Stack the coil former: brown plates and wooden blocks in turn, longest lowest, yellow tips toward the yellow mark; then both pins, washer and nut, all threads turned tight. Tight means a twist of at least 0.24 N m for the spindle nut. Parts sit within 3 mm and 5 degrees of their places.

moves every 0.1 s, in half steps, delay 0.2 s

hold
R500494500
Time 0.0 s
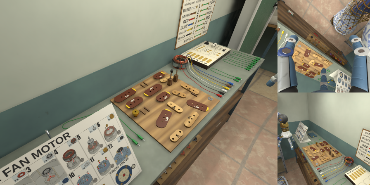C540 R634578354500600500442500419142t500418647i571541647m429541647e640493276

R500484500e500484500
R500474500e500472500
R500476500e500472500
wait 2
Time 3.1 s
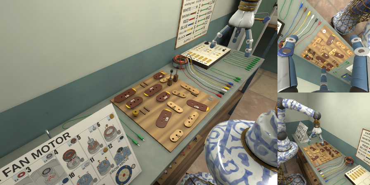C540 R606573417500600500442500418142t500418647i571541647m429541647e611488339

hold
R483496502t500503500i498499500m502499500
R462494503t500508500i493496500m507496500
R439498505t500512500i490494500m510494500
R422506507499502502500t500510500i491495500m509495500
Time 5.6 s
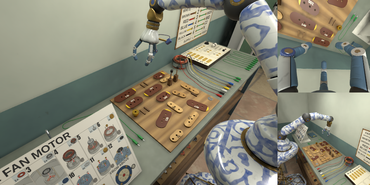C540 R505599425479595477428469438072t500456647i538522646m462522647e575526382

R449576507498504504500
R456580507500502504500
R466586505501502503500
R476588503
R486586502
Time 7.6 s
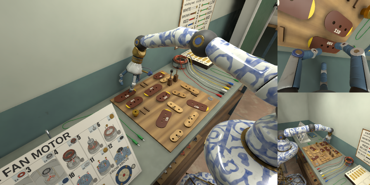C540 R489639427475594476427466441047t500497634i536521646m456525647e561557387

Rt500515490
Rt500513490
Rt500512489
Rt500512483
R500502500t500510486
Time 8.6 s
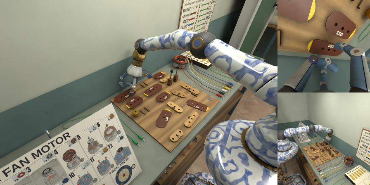C540 R489646426475594476427466441063t500528603i536521646m456525647e561560387

R501520498t500500496
R501510498t500500498
R500504500
hold
Rt500500501
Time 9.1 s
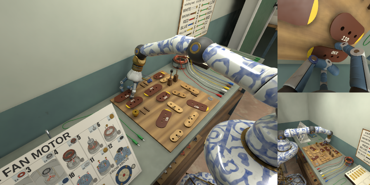C540 R490651425475594476427466440064t500528599i536521646m456525647e560564387

Ri492495500m510494499
Rt500500502i491495501m513493500
Ri491495501m512493500
Rt500501502i491495500m510494500
Ri489495499m512494499
Ri488495498
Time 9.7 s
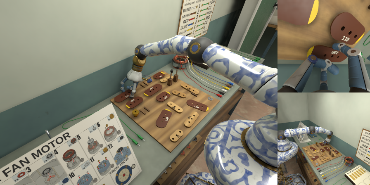C540 R489651425475594476427466440052t500528601i531516648m464519647e560564387

Ri488497498
Rm511497498
hold
hold
hold
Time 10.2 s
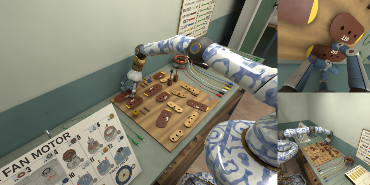C540 R489651425475594476427466440052t500529602i530515649m465518648e560564387

hold
R500500500
R500498500
R500496500
R500488500
R501476498
R501454498
R498434499
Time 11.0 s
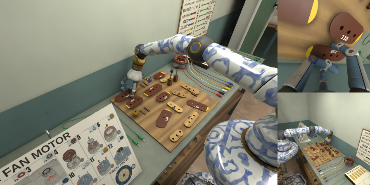C540 R489649425475594476427466440051t500529602i530514649m465517648e561561387

R493414492
R485400481499500502500
R474400468496500503500
R463410454496500503500
R448432439496500503500
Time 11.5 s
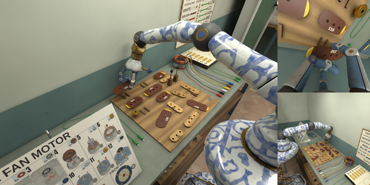C540 R487628423474594476428465441051t500529602i530514649m465517648e562546385

R437454427495500504500
R430478419495500504500
R430494419496500503500e470498475
R436500424496500503500
R445502436
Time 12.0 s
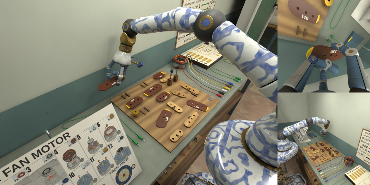C540 R471614404471592474428461442051t500529602i530514649m465517648e555539377

R459504452
R474504468499500502500
R487502486
hold
R500500500
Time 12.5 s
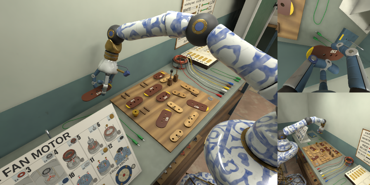C540 R460615390471591472429460442051t500529602i530514649m465517648e550540373

hold
B500501500
B501507500
B503517500
B506530500
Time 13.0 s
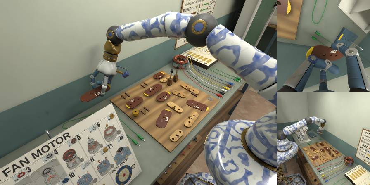C540 R459615389470591472429459443051t500529602i530514649m465517648e549540372

B508541500
B509548499
B509553499
B510555499
B510554500
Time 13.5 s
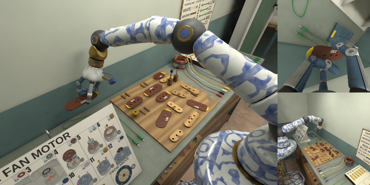C540 R443615373470591472429459443051t500529602i530514649m465517648e533540356

B509550500
B508543500
B506533500
B504522500
hold
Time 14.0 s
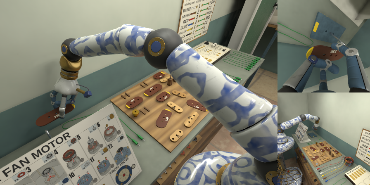C540 R424616355470591472429460443051t500529602i530514649m465517648e515540338

hold
hold
hold
hold
hold
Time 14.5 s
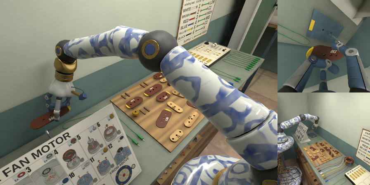C540 R423615354470591472429459443051t500529602i530514649m465517648e513540337

hold
R501500485499498502500
R501502467498498504500
R501504454495496504500
R501506449495494506500
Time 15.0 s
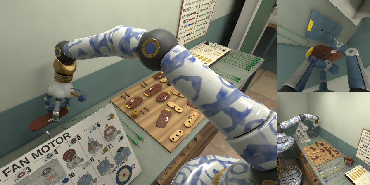C540 R423616349469591471430458442051t500529602i530514649m465517648e514538336

R502510461495494504500
R502510474496496503500
R500508487
hold
hold
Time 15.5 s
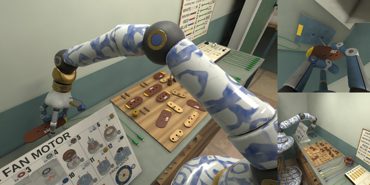C540 R423618342467589467434454441051t500529602i530514649m465517648e516535337

hold
hold
R502504501
R501508503
R499510502
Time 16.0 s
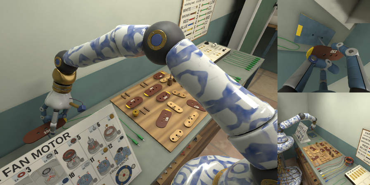C540 R423619341467589467434454441051t500529602i530514649m465517648e516535337

R500508500
R501506498
hold
R500500500
hold
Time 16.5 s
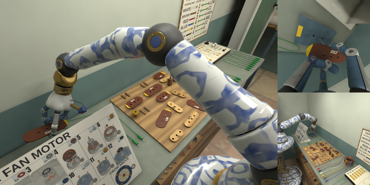C540 R423621342467589467434454441051t500529602i530514649m465517648e516536337

R500496500
R500482500505500496500
R496468500510500489500
R472472501515500483500
R450484506518502478500
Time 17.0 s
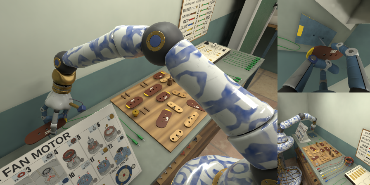C540 R422616342472592472431460439051t500529602i530514649m465517648e514535335

R448494505516502481500
R463498501511500488500
R484500501
R493502501
hold
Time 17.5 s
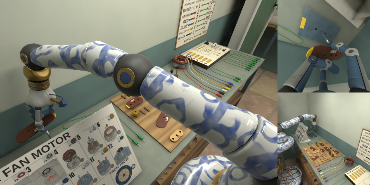C540 R413615343483597481427475436051t500529602i530514649m465517648e499550323

hold
R513500497497500505500
R527502496492500512500
R539502495485500517500
R539506493483500520500
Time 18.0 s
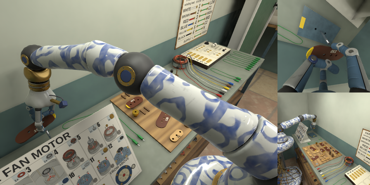C540 R416616342478595477429468437051t500529602i530514649m465517648e503543327

R531510496485500517500
R521510498489500512500
R510508498
hold
hold
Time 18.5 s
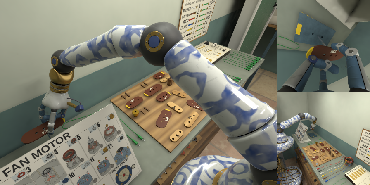C540 R422618341468589468433455441051t500529602i530514649m465517648e515535336

hold
hold
R500504500499500502500
R500508500
R500510500
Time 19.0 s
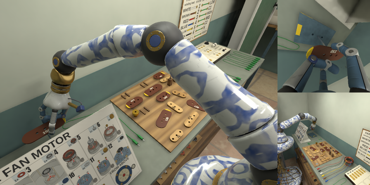C540 R422618341467589468433454441051t500529602i530514649m465517648e515535336

R501510498
R501506498
hold
hold
R500482500502498496500
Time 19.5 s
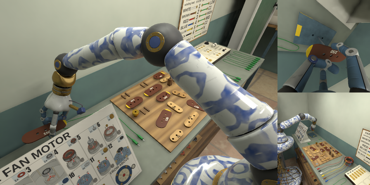C540 R422620341467589468433454441051t500529602i530514649m465517648e515536336

R496468500505498494500
R474474502510500489500
R455486508513500484500
R453494508512500486500
R466498505508500493500
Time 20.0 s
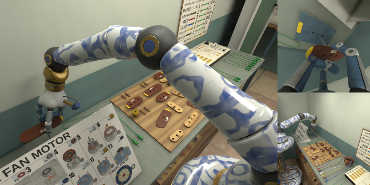C540 R417615342475593473431463438051t500529602i530514649m465517648e507540330

R485500503504500497500
hold
hold
hold
R521502498492502507500
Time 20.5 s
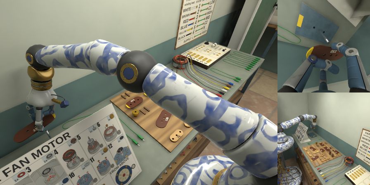C540 R413615343478595477429468437051t500529602i530514649m465517648e501547326

R544504493486502513500
R550506494485502517500
R539512493486500513500
R521510495492500507500
hold
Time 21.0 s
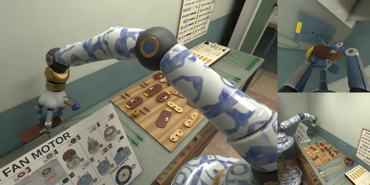C540 R422618341469589468432455442051t500529602i530514649m465517648e514536335

hold
hold
hold
R500504500500498500500
R500508500502498501500
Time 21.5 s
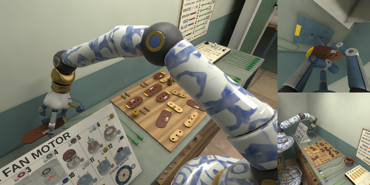C540 R422618341468588466433454442051t500529602i530514649m465517648e515536336

R500510500
R500510500
hold
hold
hold
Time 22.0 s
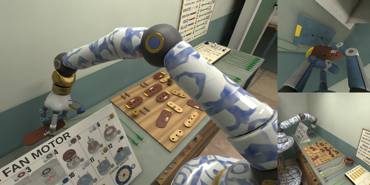C540 R422620341468589467433454441051t500529602i530514649m465517648e515537336

hold
hold
R500504500
R500506500
R500508500
R502508501
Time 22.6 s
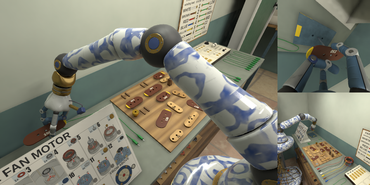C540 R422621341468589467433454441051t500529602i530514649m465517648e515537337

R502508501
R500508500
R500506500
R500504500
R500504500
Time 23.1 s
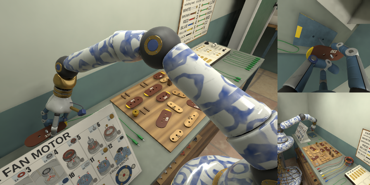C540 R422624341468589467433454441051t500529602i530514649m465517648e514538337

hold
R500502500
R501504498
R500504500
R500504500
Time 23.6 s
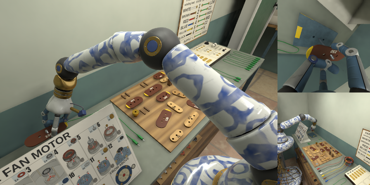C540 R422625341468589467433454441051t500529602i530514649m464517648e514539337

hold
hold
R500500500
hold
hold
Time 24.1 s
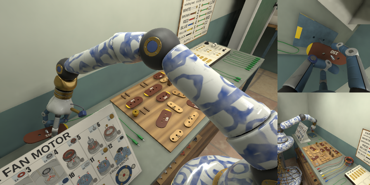C540 R422625341468589467434454441051t500529602i530514649m464517648e514539337

hold
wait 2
R500496500
R501494498
R501494498
R502494501
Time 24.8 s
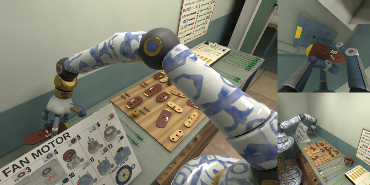C540 R422624341468589467433454441051t500529602i530514649m464517648e514539337

hold
hold
hold
hold
R500502500
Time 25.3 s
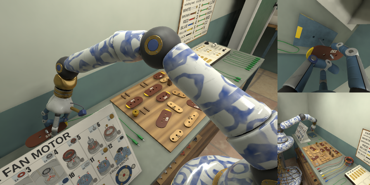C540 R423624341468589467433454441051t500529602i530514649m464517648e515538337

hold
R500502500
R501502498
R501504498
R500502500
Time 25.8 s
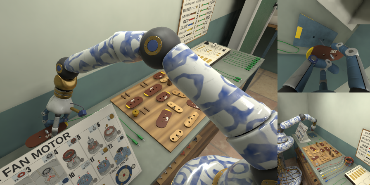C540 R423624341468589467433454441051t500529602i530514649m464517648e514538337

hold
hold
hold
R500518500
R500540500
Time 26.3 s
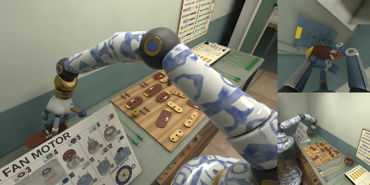C540 R422625341468589467433454441051t500529602i530514649m464517648e514539337

R500562500
R500572500
R500572500
R500562500
R502546501
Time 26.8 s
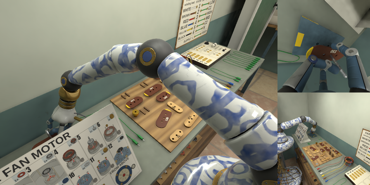C540 R422643341468589466433454441051t500529602i530514649m464517648e512548339

R500530500
R500514500
hold
hold
Ri506504500m492504500
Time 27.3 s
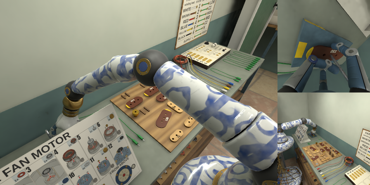C540 R422648341468589467434454441051t500529602i530514649m464517648e510553339

Ri511506500m487508500
Rm486508500
Ri506504499m493505499
Ri498501498m502501499
Ri496500498m505500499
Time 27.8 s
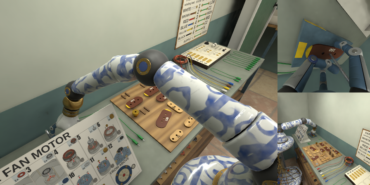C540 R422648341468589467434454441068t500529602i539520649m452524648e511553339

Ri496500499m505500499
hold
hold
R500480500
R502456501
R509432505
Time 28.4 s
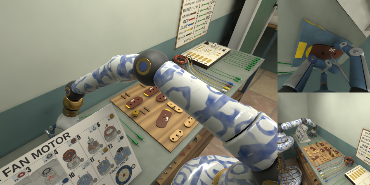C540 R422648341468589467434454441062t500529602i535520647m458524646e511552339

R520414510
R539410520
R559414530
R576430541500502500500
R590448548500504500500
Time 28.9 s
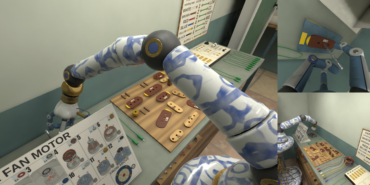C540 R429627344467589467433454441062t500529602i535520647m458524646e521535340

R597468552498510499500
R601480554498518499500
R602490555498526499500
R603496553500530500500
R602500555500534500500
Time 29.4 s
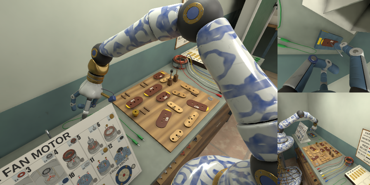C540 R456616360462588472426453452062t500529602i535520647m458524646e542520344

R602500555500536500500
R603502553500536500500
R603502553500536500500
R602500555498538499500
R601500554498538499500
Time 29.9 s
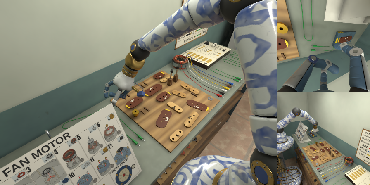C540 R481617373455588485415453476062t500529602i535520647m458524646e562512342

R601500552501536498500
R601500552501536498500
R601500554500538500500
R601502554500538500500
R601500552501538498500
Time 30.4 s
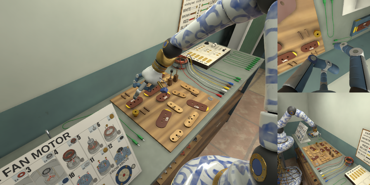C540 R509617389453588502412453507062t500529602i535520647m458524646e577508338

R601500552501538498500
R601500554503536499500
R601502554501536498500
R601500554500538500500
R601502554500538500500
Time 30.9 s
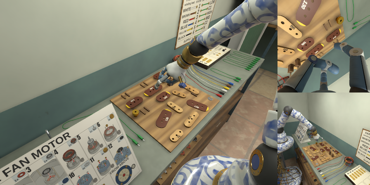C540 R539617406457588520421453540062t500529602i535520647m458524646e586508335

R601504554501536498500
R599510553501534498500
R597518552503528499500
R595530551503522499500
R590548548501516498500
